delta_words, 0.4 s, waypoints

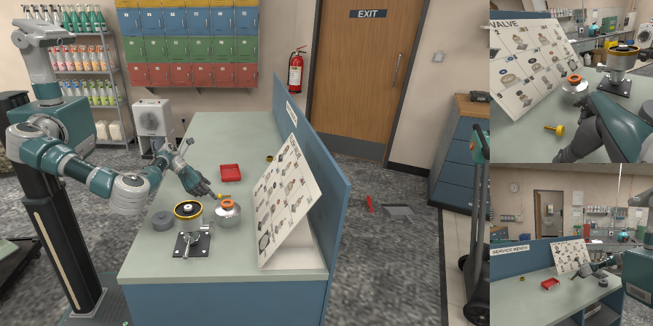R -139 597 916, 65 73 21, 32 -1 -95, 71, tips 15 -12 123, 15 103 124, 7 43 74, -10 40 66, -21 39 59. Base. Camera 648, 0 46 89, 100 1 0

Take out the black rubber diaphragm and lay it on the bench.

R up 30 near 30 tipnear 2 ccw 5 tipleft 6 close 26t500519496i500483495m500500500r500500500l500500500 B500499500
